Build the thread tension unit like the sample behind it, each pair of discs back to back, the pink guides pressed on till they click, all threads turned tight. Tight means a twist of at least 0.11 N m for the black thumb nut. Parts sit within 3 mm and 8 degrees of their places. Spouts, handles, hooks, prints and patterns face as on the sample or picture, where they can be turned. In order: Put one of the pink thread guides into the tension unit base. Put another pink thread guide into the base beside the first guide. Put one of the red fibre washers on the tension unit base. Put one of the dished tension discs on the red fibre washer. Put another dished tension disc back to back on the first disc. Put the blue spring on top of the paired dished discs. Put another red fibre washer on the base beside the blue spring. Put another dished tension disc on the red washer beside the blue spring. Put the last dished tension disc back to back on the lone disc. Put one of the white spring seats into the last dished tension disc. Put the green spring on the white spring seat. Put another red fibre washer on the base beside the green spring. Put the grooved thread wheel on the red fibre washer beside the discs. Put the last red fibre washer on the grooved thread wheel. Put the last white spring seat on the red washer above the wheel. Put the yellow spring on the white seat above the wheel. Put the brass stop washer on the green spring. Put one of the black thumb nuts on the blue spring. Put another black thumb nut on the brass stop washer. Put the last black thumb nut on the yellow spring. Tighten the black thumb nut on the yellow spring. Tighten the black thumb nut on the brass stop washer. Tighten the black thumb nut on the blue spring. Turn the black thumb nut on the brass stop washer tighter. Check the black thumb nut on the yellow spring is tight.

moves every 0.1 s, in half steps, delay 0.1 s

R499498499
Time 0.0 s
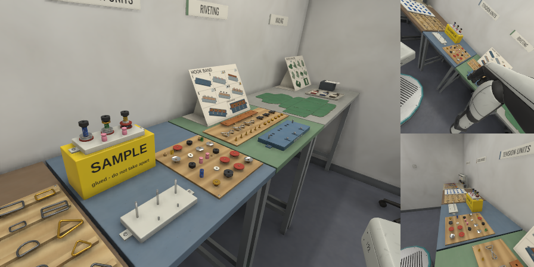C525 R672527392499600500409499542136t521485675i530648677m506649678r482650673l460647646e628451314

Ri499500500m500498500
Ri497500500m500473498r500485502l500497502
R496500499i494500500m501437479r501441491l502469509
Ri493500499m502422446r502416458l509424494
Rm503444439r503428424l511413455
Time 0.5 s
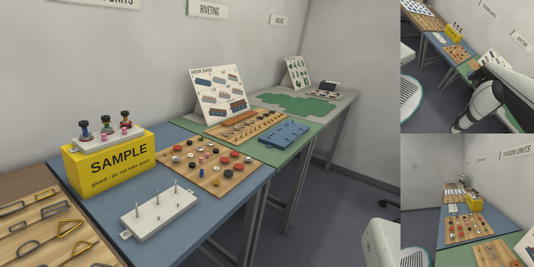C525 R672527392499600500409499542111t521484675i524647677m507585655r483590662l464610655e628451314

Rm502476456r501467433l506445432
Rr501494464l502484451
Rm500498491l501501481
Ri499501500m500500493r501500497l501501494
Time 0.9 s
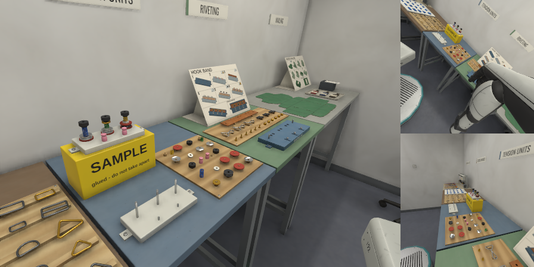C525 R672527392499600500409499542097t521484675i522643678m509562611r485557595l469555590e628451314

R486500504t500506501i499496500l501501494
R471502511500502500500t500511501i500490500l500501496
R445504523500506500500t500513501i500488500
R420506533501508499500t500513500i500489500
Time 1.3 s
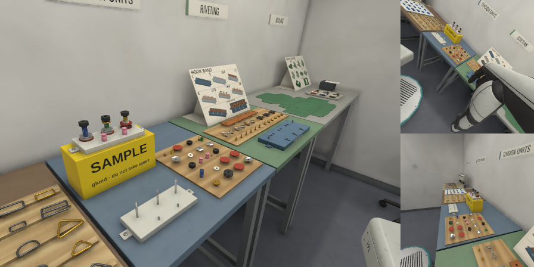C525 R668527394499600500410499543085t522493676i521635678m509562605r486557593l470555585e627451313

R403508536501508499500t500513500i500488500
R396510538501510501500t500513500i500488500
R393510538501512501500t500513500i500489500
R393508535503514500500t500512500i500488495
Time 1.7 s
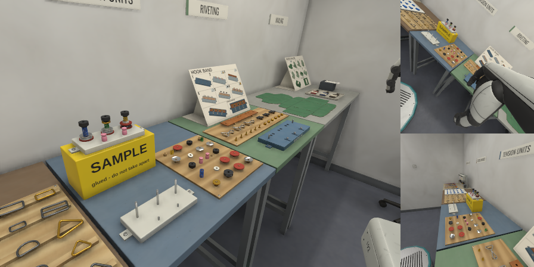C525 R644530403500600499414501551058t522511677i521619678m509562605r486557593l469555585e616448308

R393508533503514500500t500510499i500488489
R393508530504514501500t500509494i501488482
R393508530504514501500t500510486i502489483
R391508528504516501500t501509484i502490490
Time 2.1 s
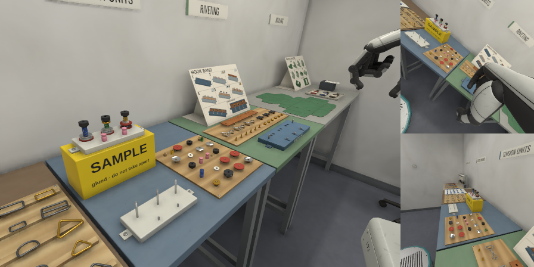C525 R621532410501600498420502560036t522525671i523602660m509562605r486557593l469555585e610447302

R391508526504516501500t500503491i502490496
R389508521503516503500t501505490i501494499
R388510520503516503500t502510494i501495500
R388508520504516501500t502511495i500497500
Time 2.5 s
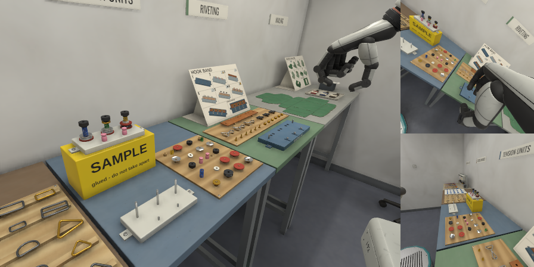C525 R598535415501600498428502569023t523533656i525593656m509562605r486557593l469555585e607447298

R389508519504516501500t501509499i500497500
R389508516504516501500t500505500
R389508513503516503500t500502500
R389508510503516503500t500501500
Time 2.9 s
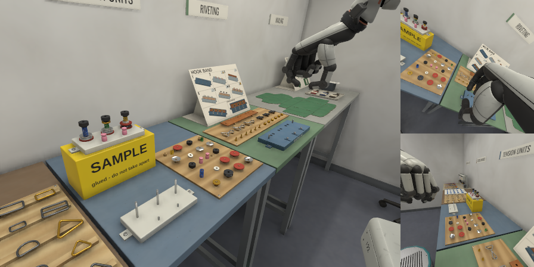C525 R574537419501600498437502577013t524542655i525591657m509562605r486557593l469555585e606447298

R387508509503516503500t500498499i500498499l501500499
R387508506503516503500t501502498i501495498m500500497r500501498l501500497
R387508506503514503500t500501499i500499499m500501500r500501500l501500500
R387508503503514503500t500504499i500497499m500500499r500500499l500500499
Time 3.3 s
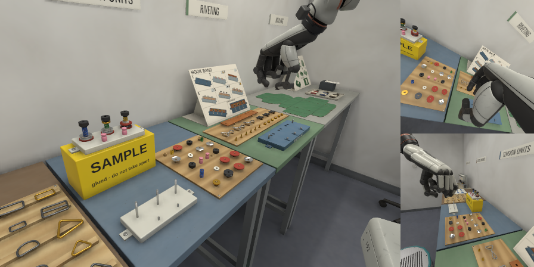C525 R549539420501600498446502584011t524543654i525588655m509562603r486557592l470555583e604447302

R388508502503514503500t500500501i499502501m500500502r500500502l500500501
R385508499503512503500
R387508497501512501500r500500501
R391508496501512501500
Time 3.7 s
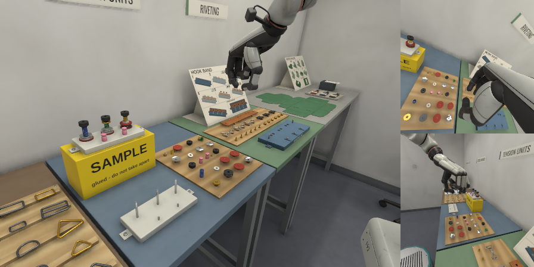C525 R525541420501600499455502589011t524543654i525590656m509561605r486557594l470555584e597448310

R401506497503510503500
R416506497503506503500
R440504497501504501500
R459502498
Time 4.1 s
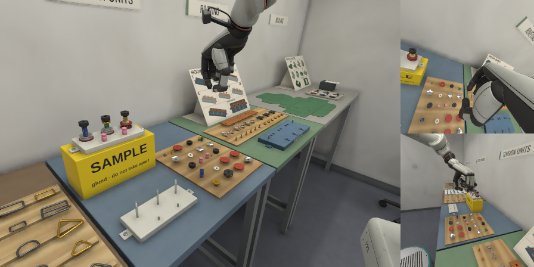C525 R506543420501600499460501592012t524543655i525590656m509561605r486557594l470555584e589451316

R477500498500502503500
hold
hold
hold
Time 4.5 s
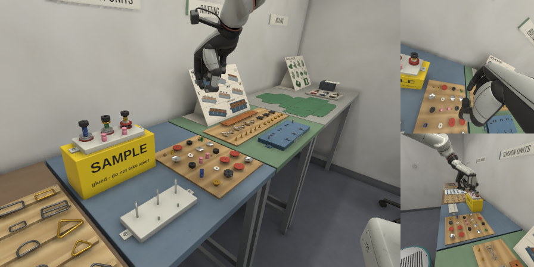C525 R503543420500600499461501592012t524543655i525590656m509561605r486557594l470555584e587452317

hold
hold
R504496498
hold
R503496497
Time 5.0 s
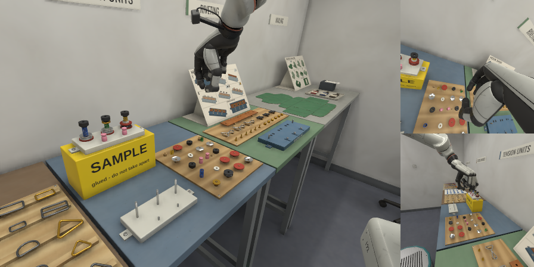C525 R504543420500600499461500592012t524543655i525590656m509561605r486557594l470555584e588451317

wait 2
R501500499
R501504499
R501514499e500516500
R501524499e500530500
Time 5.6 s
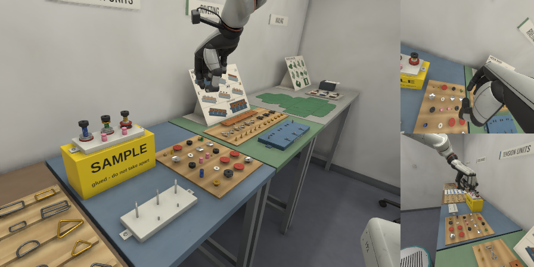C525 R503544420500600499461500592012t524543655i525590656m509561605r486557594l470555584e588453317

R501534499e501538499
R503538500e500540500
R504548498e499542501
R503550497e499542501
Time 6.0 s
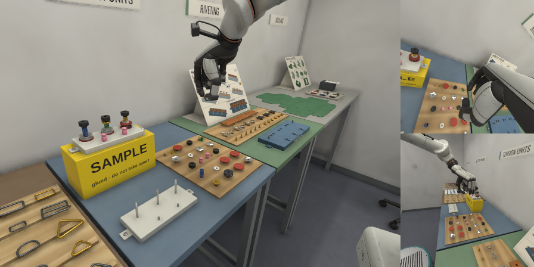C525 R504552420500600499461500592012t524543655i525590656m509561605r486557594l470555584e588461317

R501542499e499540501
R500536500e500540500
R501538499e500540500
R501538499e500540500
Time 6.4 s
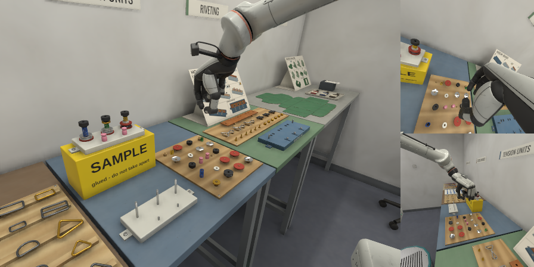C525 R504562420500600499461500592012t524543655i525590656m509561605r486557594l470555584e587470317

R501538499e500540500
R501536499e500540500
R501538499e500540500
R501536499e500540500
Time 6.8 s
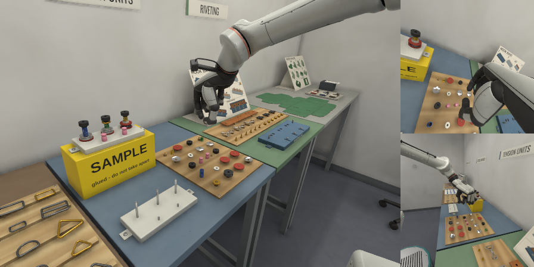C525 R504571420500600499461501592012t524543655i525590656m509561605r486557594l470555584e587479317

R501538499e500540500
R501536499e500540500
R503538500e500540500
R503538500e500540500
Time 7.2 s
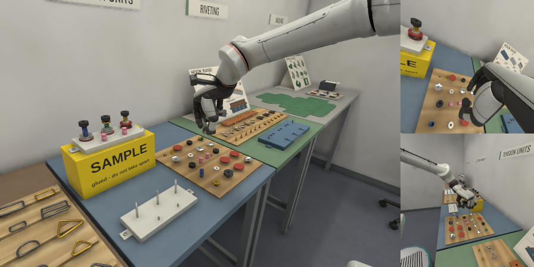C525 R504579420500600499461501592012t524543655i525590656m509561605r486557594l470555584e587486317

R501538499e500540500
R501538499e500540500
R501538499e500540500
R501536499e500540500
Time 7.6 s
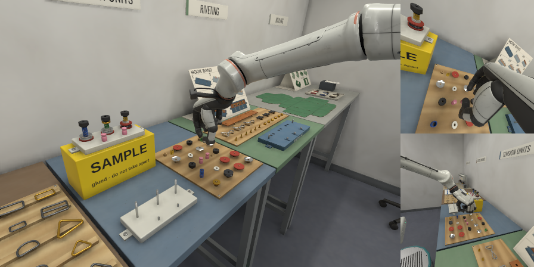C525 R504589420500600499461500592012t524543655i525590656m509561605r486557594l470555584e587497317

R501536499e500540500
R501536499e500540500
R501532499e501540499
R501522499e501536499
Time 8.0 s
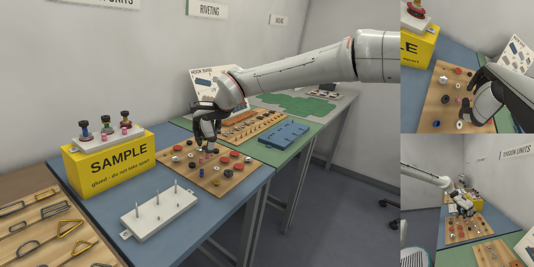C525 R504598420500600499461501592012t524543655i525590656m509561605r486557594l470555584e588506317

R501512499e501522499
hold
hold
hold
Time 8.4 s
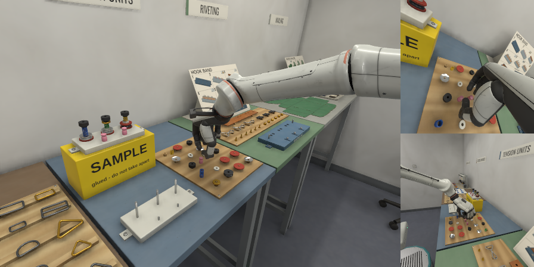C525 R504600420500600500461500592012t524543655i525590656m509561605r486557594l470555584e588509317

hold
hold
R501512493501500499500
R499526489
R498530490
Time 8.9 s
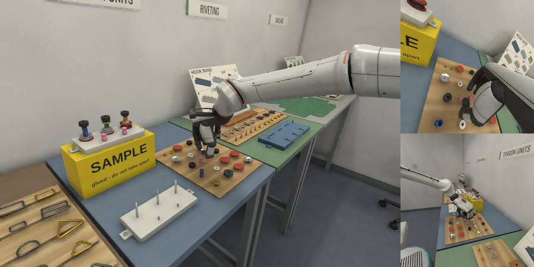C525 R504602419501600500461500592012t524543655i525590656m509561605r486557594l470555584e587509317

R500528497
R503524500
R503518500
R501508499
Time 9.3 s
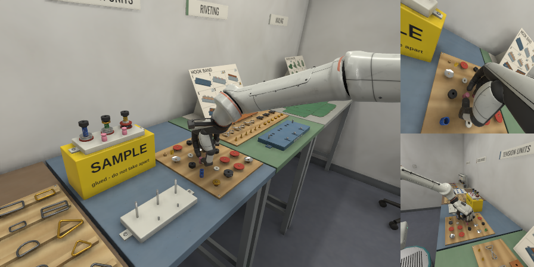C525 R503608418501600500461500592012t524543655i525590656m509561605r486557594l470555584e586509318

hold
hold
hold
Rt500506500i501495500
hold
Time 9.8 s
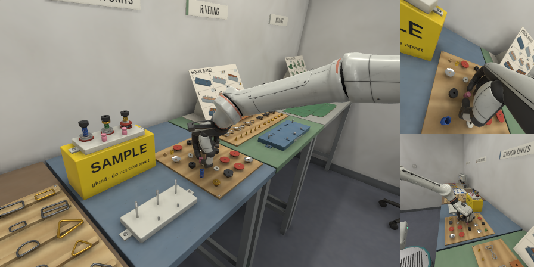C525 R503609418500600500461500592010t524544655i525589656m509561605r486557594l470555584e586509318

hold
Rt500502500i500495500
Rt500501500i500495500
Rt500502500i500495500
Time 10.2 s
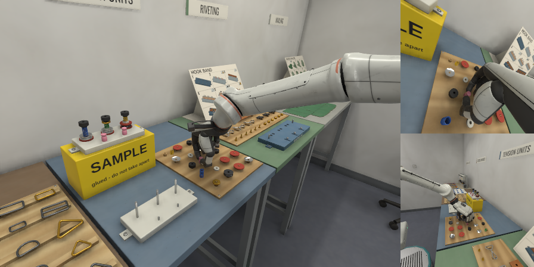C525 R503609418500600500461500592002t524549655i525583657m509561605r486557594l470555584e586509318

Rt500499500i500499500
Rt501505497i501494497m500500498r500500498l501500499
Rt501512494i502488493m500500496r500500496l501500496
Rt502517492i503484491m500500495r500500496
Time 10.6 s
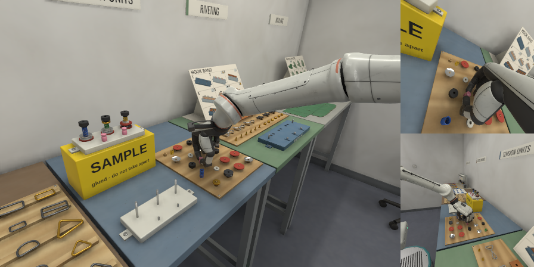C525 R503609418500600500461500592000t525550654i526581656m509561603r486557592l470556583e586509318

R501494499t502515493m500500495r500500496l501501496
R501486499t502516493i503485492m500500495r500500496l501501496
R501474499m500500496r500500496
R501464499m500500496r500501496l500501497
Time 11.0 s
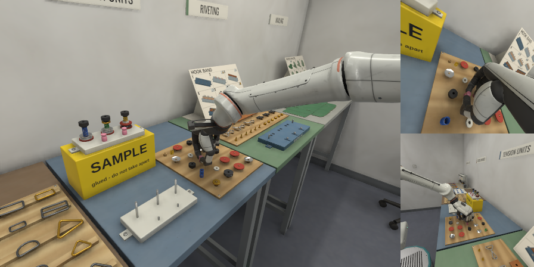C525 R503606418500600500461500592000t524551653i526580656m509562597r486557587l470557578e587509317

R500452492500498500500m500500496r500501496l500501497
R495440482500496500500
R486446458500494500500t503516493m500501496r499501496l500501497
R477468430499490499500
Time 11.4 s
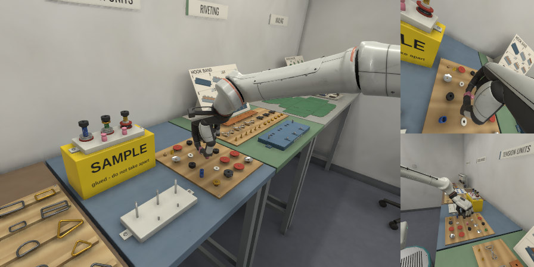C525 R502595414500600500459500591000t524551654i526580656m509562592r486558582l470558575e590507313

R468486410499486499500
R465492404500484500500m500502498r500502498l500501499
R465494404499484501500
R465496404497482500500
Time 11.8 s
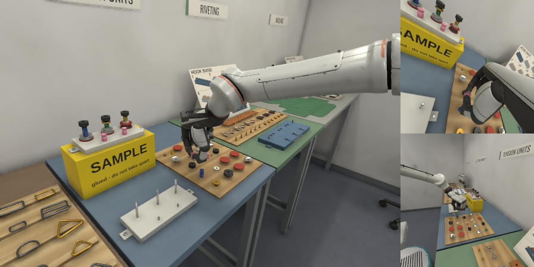C525 R494593394500600501449500586000t524551654i526580656m509564589r486560580l469559573e595505305

R464496403497480500500r499502499
R465494401497480500500
R467494405497482500500
R465494404497482500500
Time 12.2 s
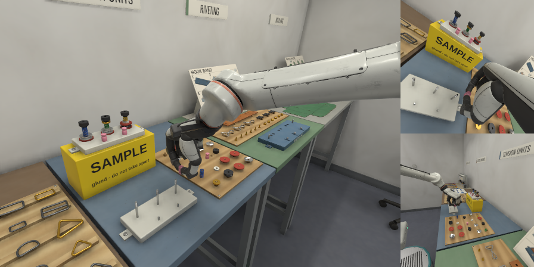C525 R487592373501600501437500578000t524551654i526580656m509564589r485561579l469559572e599504300

R464498403497482500500
R467504405497484500500
R472520418497486500500
R478538440497488500500
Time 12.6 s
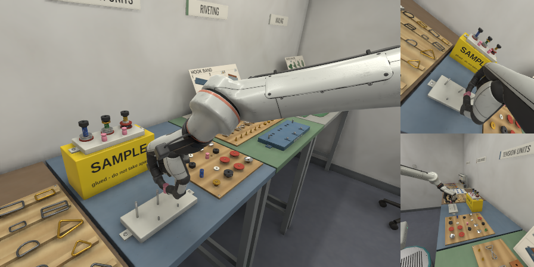C525 R480593353501600501428500570000t524551654i526580656m509564589r485561579l469559572e600504297

R485544465496492502500
R495538485497494503500
R501524496
hold
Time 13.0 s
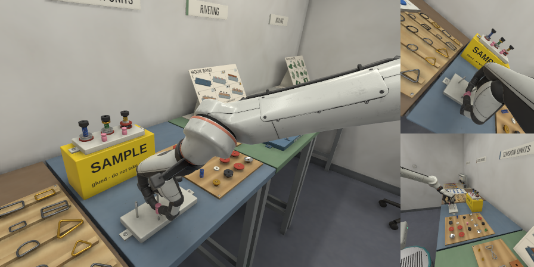C525 R478601347501600500425500566000t524551654i526580656m509564589r485561579l469559572e599504298

R501500501
hold
hold
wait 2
R500498503
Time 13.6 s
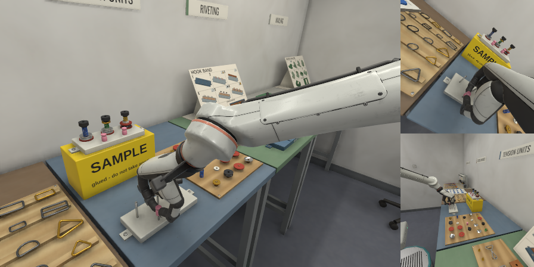C525 R478602348500600500425500566000t524551654i526580656m509564589r485561579l469559572e599504298

hold
hold
hold
R501504499506500503500
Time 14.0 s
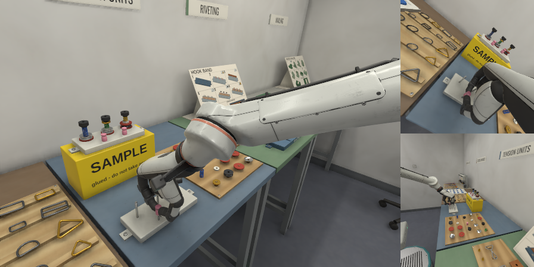C525 R477601348500600500425500566000t524551654i526580656m509564589r485561579l469559572e598504298

R501508496510500507500
R503510494509500505500
R503508497
R501508499
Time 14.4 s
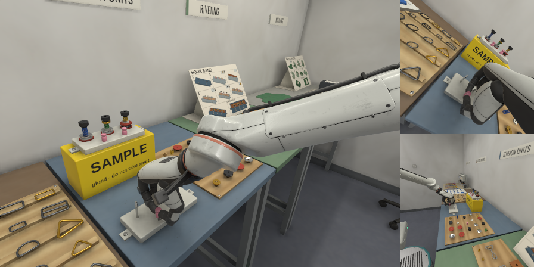C525 R477604347498600505425495566000t524551654i526580656m509564589r485561579l469559572e600504297

R501510501
R501510501
R501508501
R503510500
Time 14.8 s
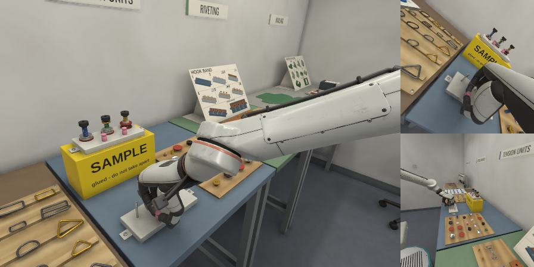C525 R477606348498600505425495566000t524551654i526580656m509564589r485561579l469559572e599504297

R504514498
R504518498
R504524498
R505528497
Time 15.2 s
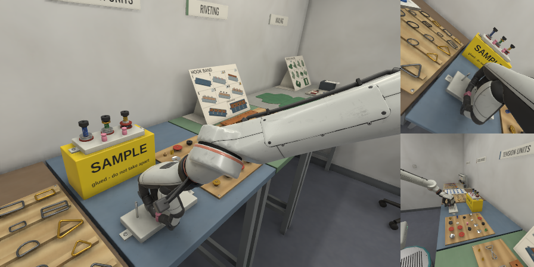C525 R477607348497600505425494566000t524551653i526581655m509564589r485561579l469559572e598504298

R505532497
hold
hold
R504520498
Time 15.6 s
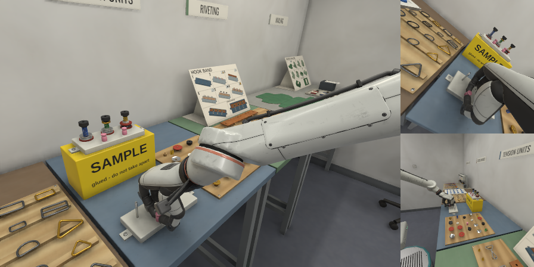C525 R477607347496600505425494566000t524552652i526582655m509564589r485561579l469559572e598504298

R503510500
R501504499
R500496500
hold
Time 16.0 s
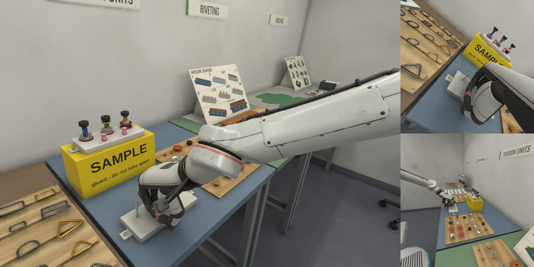C525 R477607348498600505425495566000t524551653i526581655m509564589r485561579l469559572e598504298

hold
R501498499
hold
Rt502514493i503486493
Rt502510496i502490496
Rt501507497i501492497
R501496499t501505498i500494498
R500494500t501503498i500495498
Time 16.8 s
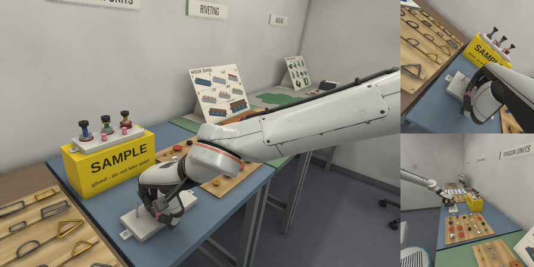C525 R477606348498600505425495566000t524551654i526581656m509564589r485561579l469559572e598504298

R500492500t501502499i501496499
R501492499t501502499i501497499m500499502r500500501l501500501
R501492499t501502499m500499503r500499503l501499502
Ri500498498m500499505r500498504l501498503
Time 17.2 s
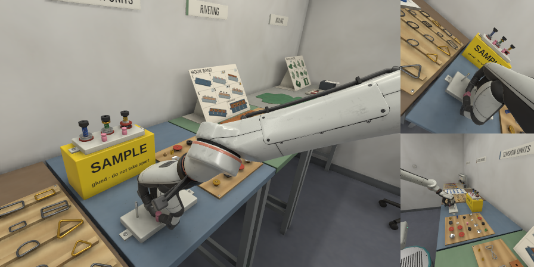C525 R477606347498600505425495566002t524550654i526582658m509564591r485561581l469559573e599504297

Rt500501499m500499505r500498504l501498504
Rm500499505r500499504
Rt500501500i500498499m500499502r500500502
Ri500499500m500500499r500500499l500500499
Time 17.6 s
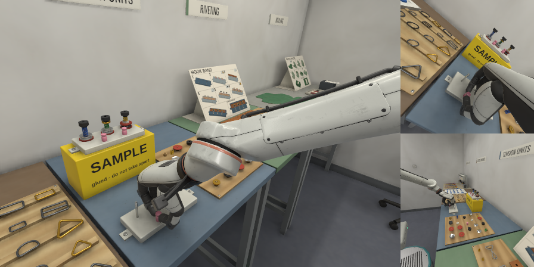C525 R477605347498600505425495566002t524549654i525582657m509562596r486559585l469557577e599504297

Rt500499500i500501500m500500497r500500497l500501498
Rm500501498
Rt500498500i500502500m500501499
Rt500497500i500503500
Rt500494500i499506500m500500502r500500502l501499501
